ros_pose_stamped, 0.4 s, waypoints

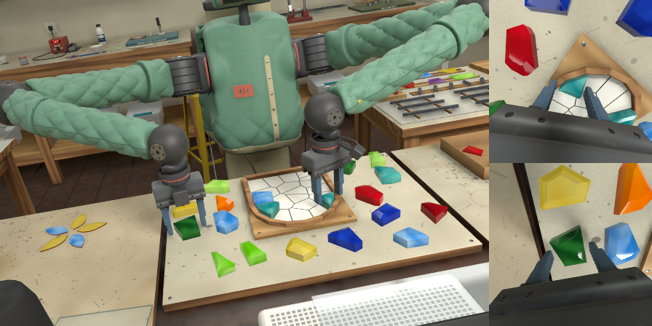R 685 -266 824, 0 0 -100, -15 99 0, 68. L 678 79 834, 0 0 -100, 40 -92 0, 53. Camera 1546 -165 1371, -90 6 -43, 13 98 -13
right_pose: {position: {x: 0.6852, y: -0.2663, z: 0.8239}, orientation: {x: 0.074, y: -0.997, z: 0.000, w: 0.000}}
right_gripper: {position: 0.0681}
left_pose: {position: {x: 0.6785, y: 0.0794, z: 0.8341}, orientation: {x: -0.979, y: -0.204, z: 0.002, w: 0.001}}
left_gripper: {position: 0.0529}

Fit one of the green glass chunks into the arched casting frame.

right_pose: {position: {x: 0.6851, y: -0.2662, z: 0.8240}, orientation: {x: 0.074, y: -0.997, z: 0.000, w: 0.001}}
right_gripper: {position: 0.0406}
left_pose: {position: {x: 0.6784, y: 0.0794, z: 0.8341}, orientation: {x: -0.979, y: -0.204, z: 0.001, w: 0.001}}
